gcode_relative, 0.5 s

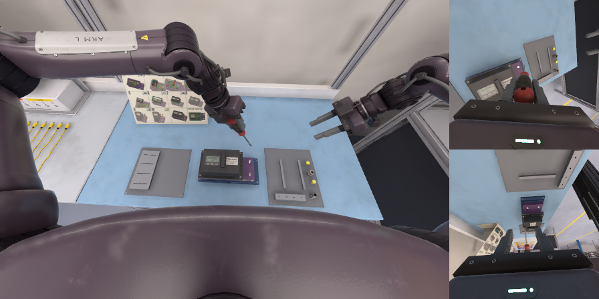R 447 -326 263, 0 67 -75, -100 0 1, 48. L 449 -44 282, 0 -45 -89, -41 -81 41, 33. Base. Head 0 60. Camera 122 -3 692, 49 0 -87, 0 -100 0

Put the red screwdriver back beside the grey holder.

T1 G91 G1 X-0.2 Y2.6 Z-0.2
T2 G91 G1 X-0.7 Y0.7 Z-8.6 A-1.4 B18.8 C30.9 S0.0
